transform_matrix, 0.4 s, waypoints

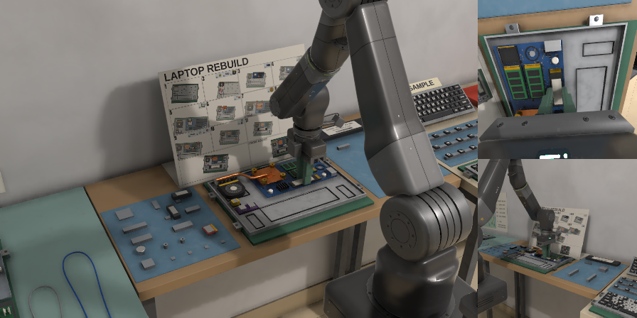R 504 -40 31, 0 1 -100, -100 -1 0, 17. Base. Camera -507 653 835, 76 -38 -52, -45 -89 -1
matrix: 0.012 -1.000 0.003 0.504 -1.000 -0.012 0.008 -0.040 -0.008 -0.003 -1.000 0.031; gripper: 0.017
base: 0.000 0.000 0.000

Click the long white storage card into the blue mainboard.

matrix: 0.013 -1.000 0.001 0.504 -1.000 -0.013 0.010 -0.040 -0.010 -0.001 -1.000 0.032; gripper: 0.032
